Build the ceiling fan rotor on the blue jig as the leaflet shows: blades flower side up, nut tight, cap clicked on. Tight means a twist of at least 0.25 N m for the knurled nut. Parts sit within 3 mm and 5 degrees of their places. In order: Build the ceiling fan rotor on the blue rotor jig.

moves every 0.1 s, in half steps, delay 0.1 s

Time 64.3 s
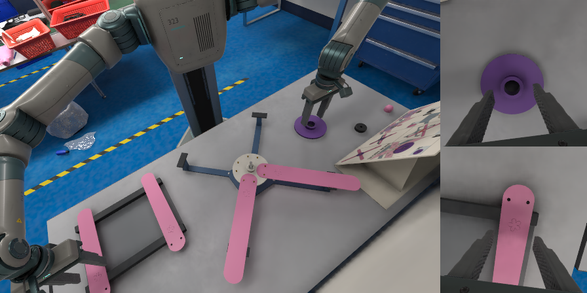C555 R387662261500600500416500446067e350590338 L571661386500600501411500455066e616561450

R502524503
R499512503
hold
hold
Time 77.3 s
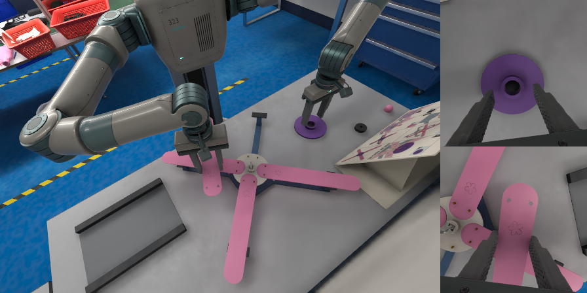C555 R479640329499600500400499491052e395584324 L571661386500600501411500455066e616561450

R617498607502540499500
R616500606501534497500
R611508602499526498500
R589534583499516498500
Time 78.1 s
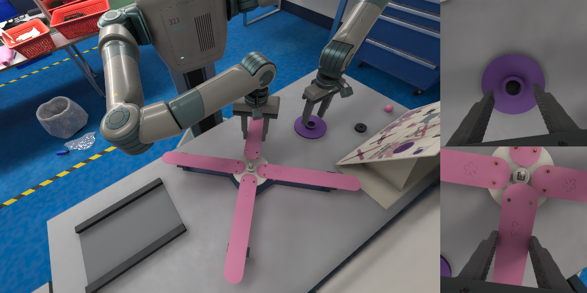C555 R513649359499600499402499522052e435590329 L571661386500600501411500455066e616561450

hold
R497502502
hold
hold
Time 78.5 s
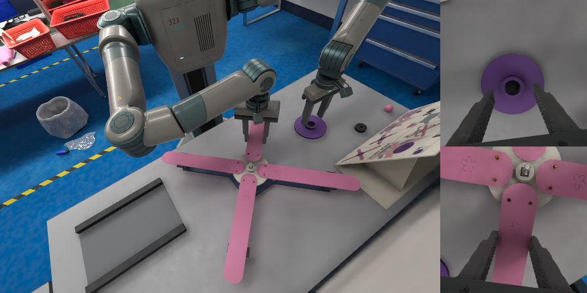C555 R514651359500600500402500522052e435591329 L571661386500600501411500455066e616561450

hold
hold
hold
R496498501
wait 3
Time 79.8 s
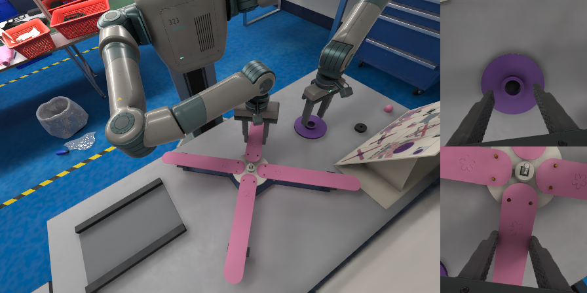C555 R514653359500600500402500522052e434592329 L571661386500600501411500455066e616561450

R497516502
hold
hold
hold
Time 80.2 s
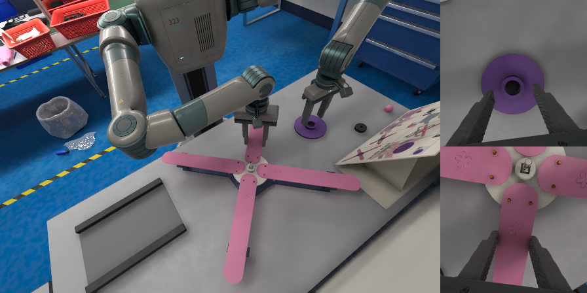C555 R513656359500600500402500522052e434594330 L571661386500600501411500455066e616561450

R498498501500500500512 L498504501
L500512500499500498500
L500528500
L500536500e503530493
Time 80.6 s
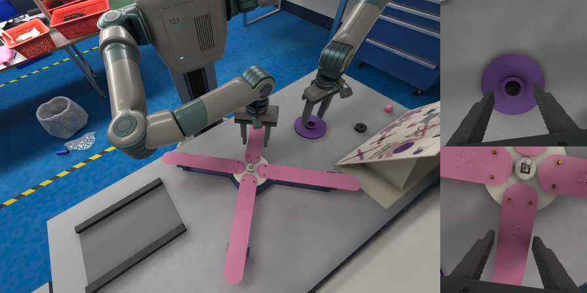C555 R513656359500600500402500522064e434594330 L571662386500600500411500455066e616561450

R498490501e499490498 L498536501e504538495
R498478501 L498526501e504534499
R498456501 L498514501e502522496
R497438502 L498504501499500498460
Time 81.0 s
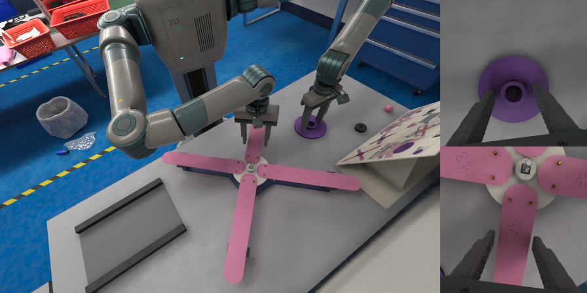C555 R514655359500600500402500522064e434593329 L572668386500600500411500455066e616566449

R496424501 L498500501499500498460
R497426502 L498498501500500500460
R498440501 L498498501500500500490
R498458501 L498498501500500500490
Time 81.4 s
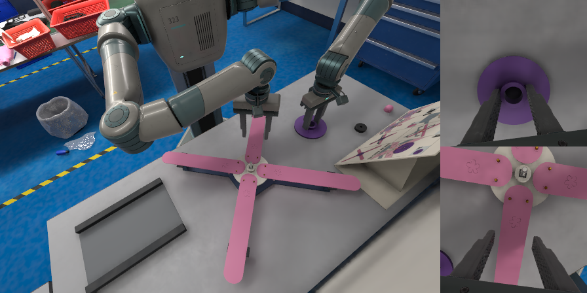C555 R513642359500600500402500522064e435584329 L572669386500600500411500455043e616568449

R498476501 L498498501500500500490
hold
hold
hold
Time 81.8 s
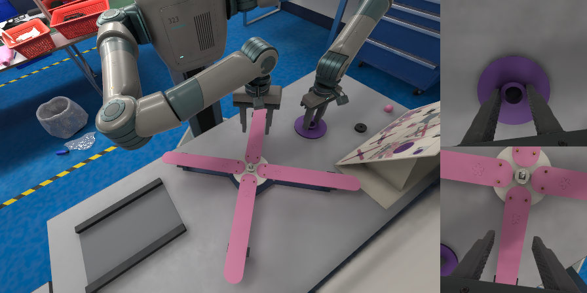C555 R514638360500600500402500522064e435582329 L572669386500600500411500455043e616568450

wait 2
R487498494 L497486502
R473496484 L497470502
R449494469 L496442501500498500500
R425492454 L493414497500492500500
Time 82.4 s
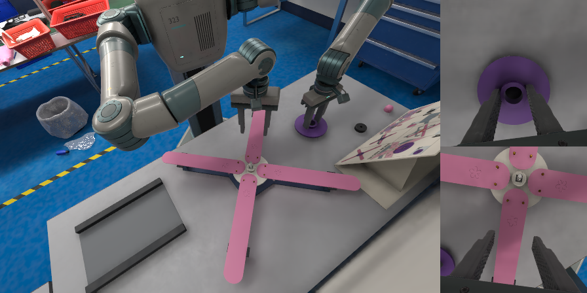C555 R510638357500600500402500522064e431582327 L572664386500600500411500454043e616566451

R399488437 L479390485500476500500e491446497
R382488424 L462378470500456500500e480434473
R372486416 L433388448502438499500
R368486414 L411410429502426499500
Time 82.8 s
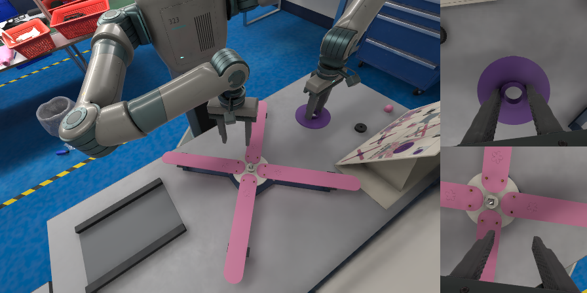C555 R494636346500600500402500522064e416582324 L568648382500600499420500440043e615559451

R368486414 L392438415500420500500
R369486416 L385460410500418500500e428456370
R369486416 L382478407500416500500e416464366
R367486417 L380490404497416499500e407474367
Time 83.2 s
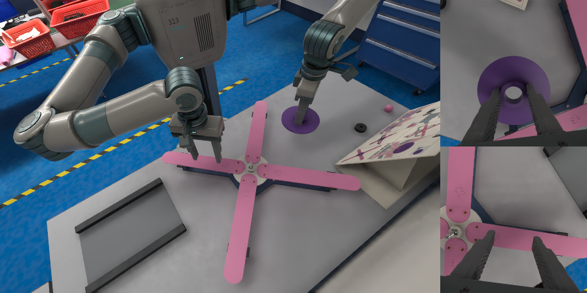C555 R468634329500600500402500522064e385581325 L547637365501600501464501407043e602547426

R366486415 L377500403497416499500e401484373
R369486416 L379504405498418501500e394488381
R369486416 L381504405498422501500
R373486418 L386504409498430501500
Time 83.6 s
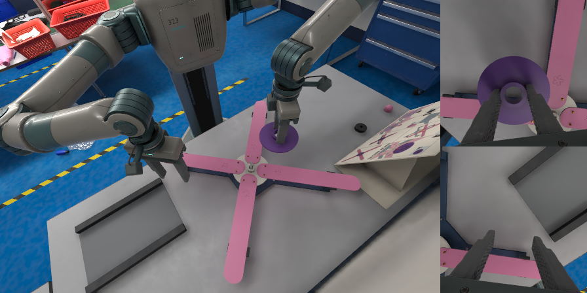C555 R448632315500600500402500522064e368580329 L529637350501600501507501400043e588544409

R386486426 L397504419497450499500
R402488437 L412502431497470499500
R428490456 L437500450
R453492471 L459500467
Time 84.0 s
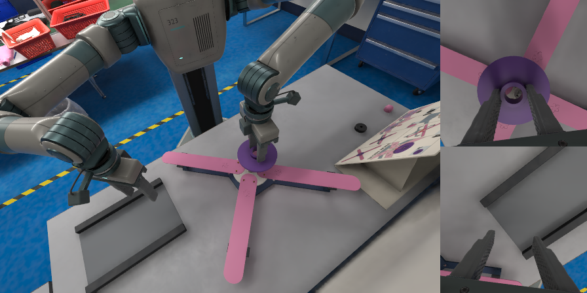C555 R428630302500600501402500522064e353580336 L511638336501600501535501406043e570544393

R477494486
L494498494498500501500
hold
hold
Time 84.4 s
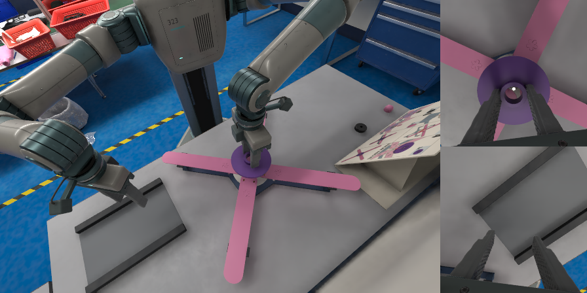C555 R424630299500600500402500522064e350580338 L507638332501600500536500407043e565545390

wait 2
R502498503 L502498503
R505498504 L505498504
R506498506
L505498504
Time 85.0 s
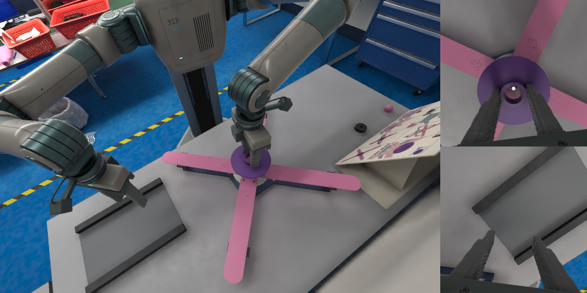C555 R424630299500600500402500522064e350580338 L507638332501600500536500407043e565545390

hold
hold
hold
L501502502
L501506502
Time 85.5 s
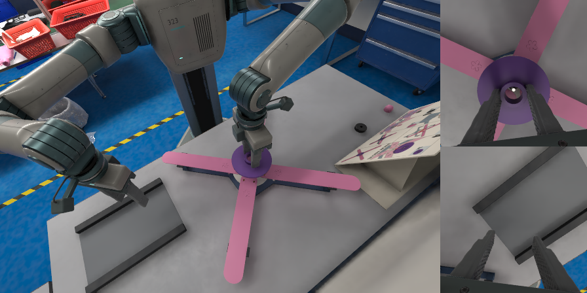C555 R424630300500600500402500522064e350580338 L507638332501600500536500407043e565545390

L499518503
L499526503
L499536503
L501538502
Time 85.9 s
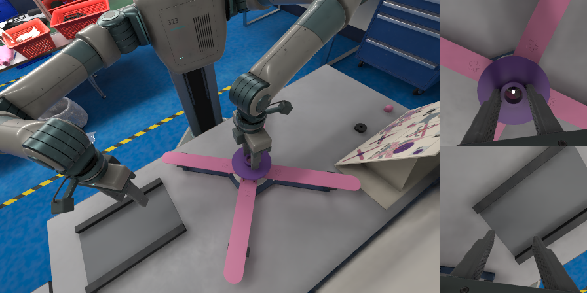C555 R424630300500600500402500522064e350580338 L507643332501600500536500407043e565548389

L502534503
L501528502
L499524503
L499520503
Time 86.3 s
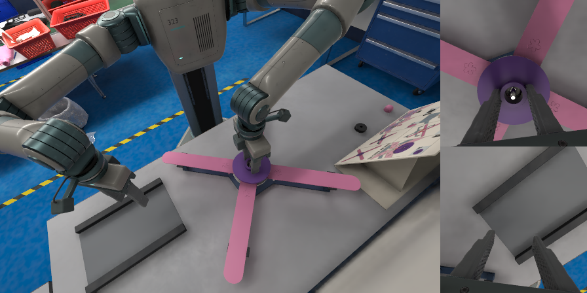C555 R424630300500600500402500522064e350580338 L507649332501600500536500407043e565551387

L502516503
L502512503
hold
hold
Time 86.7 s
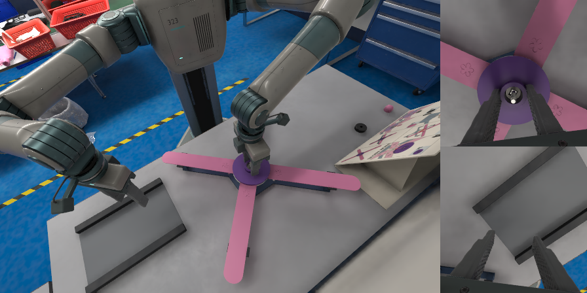C555 R424630300500600500402500522064e350580338 L507651332501600500536500407043e565553387

hold
L501498502500500500512
hold
hold
hold
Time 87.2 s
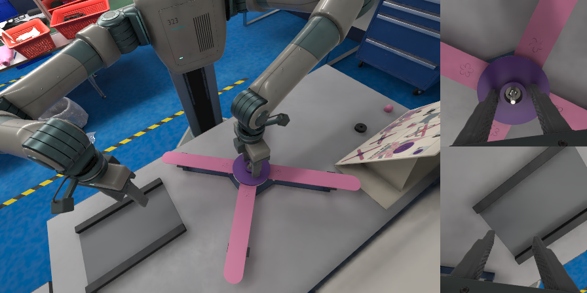C555 R424630300500600500402500522064e350580338 L507652332501600500536500407055e565553387

hold
L501486504
L501470504498500501507
L505438504
L517418508
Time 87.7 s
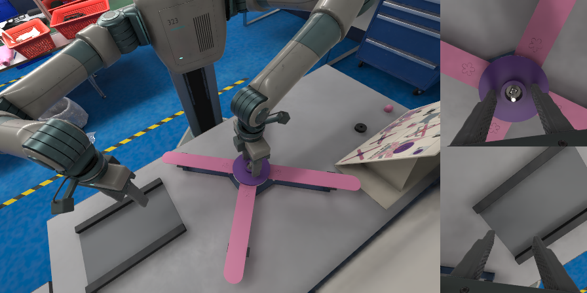C555 R424630300500600500402500522064e350580338 L508647332500600500536500407062e565550388

L557426525
L600454544
L634480559
L647494564
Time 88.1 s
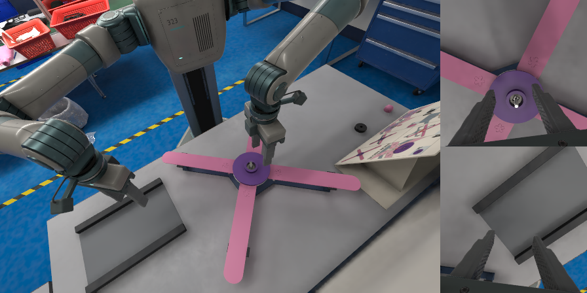C555 R424630300500600500402500522064e350580338 L522637338500600499536499407062e577545399

L648498566e598502592
L645500566e591504596
L645500566
L645500566
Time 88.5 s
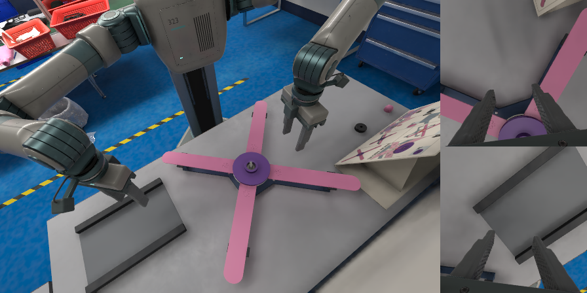C555 R424630300500600500402500522064e350580338 L547638349500600499536499407062e595545416

L648500566
L648502566
L647508564e557526599
L646518563e549530594
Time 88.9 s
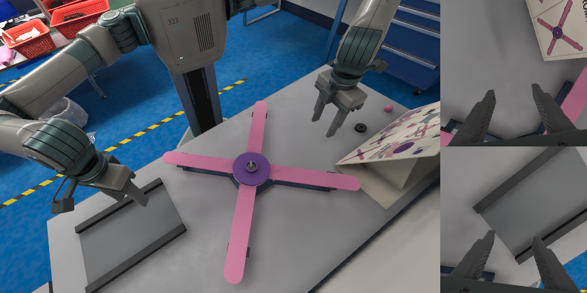C555 R424630300500600500402500522064e350580338 L574638360500600499536500407062e608549436

L643532562e542534587
L637548561e536542577
L631568558e530548564
L620580553e524552551
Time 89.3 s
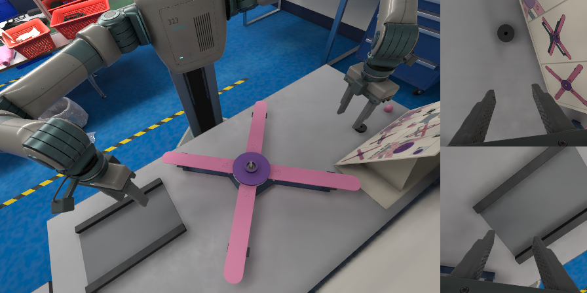C555 R424630300500600500402500522064e350580338 L595644369499600500536500407062e614554448

L604582547e518550538
L587574539e513544527
L563556531
L542536520
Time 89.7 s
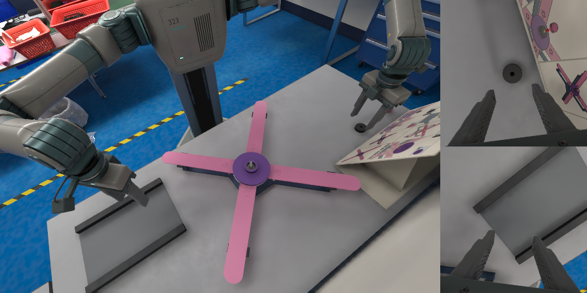C555 R425630300500600500402500522064e350580338 L614660378499600500536500407062e618564458

L522518512e503520505
L508506505500500500500
R498498501
hold
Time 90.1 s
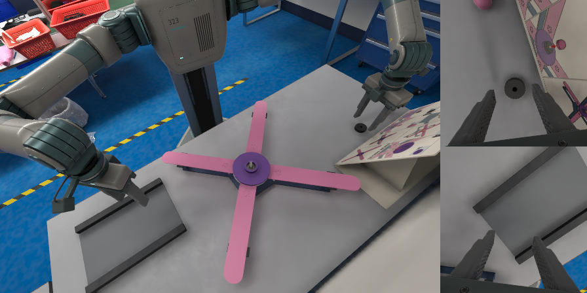C555 R424630300500600500402500522064e350580338 L617662379499600500536500407062e618566460

hold
hold
hold
L496498501
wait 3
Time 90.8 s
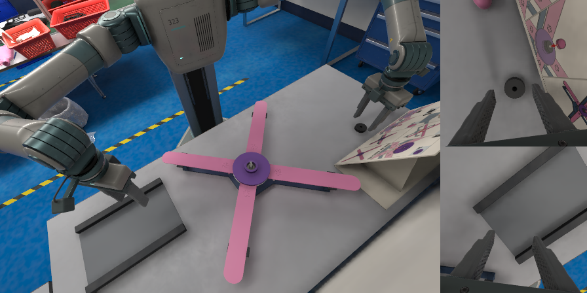C555 R425630300500600500402500522064e350580338 L617662379500600500536500407062e618566459

L498496501
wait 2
L498504501
L500514500
L500528500
L502538499
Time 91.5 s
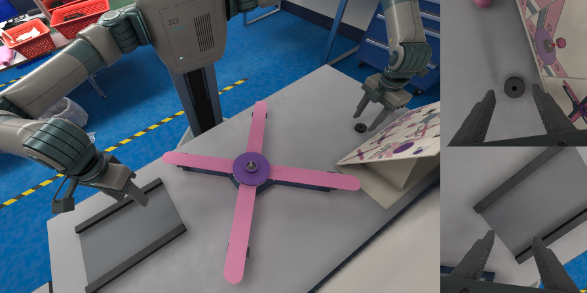C555 R424630300500600500402500522064e350580338 L617663379500600500536500407062e618567459

L500536500
L500526500499500498500
L498514501
hold
